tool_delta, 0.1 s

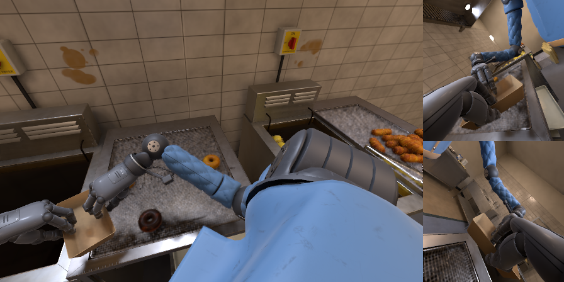R -290 468 279, -47 87 -13, -56 -41 -72, 12, tips 17 32 124, 25 61 125, 6 61 125, -13 41 63. L -359 467 221, 31 92 24, -70 39 -60, 0, tips 16 -39 124, 24 -53 125, 6 -54 124, -13 -42 57. Camera 611, 0 63 78, 100 0 0

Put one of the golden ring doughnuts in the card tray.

R500500484500500500514t500493500i501507501m500507500r500500504 L500500500t501488496i499507498m500504498r500501500
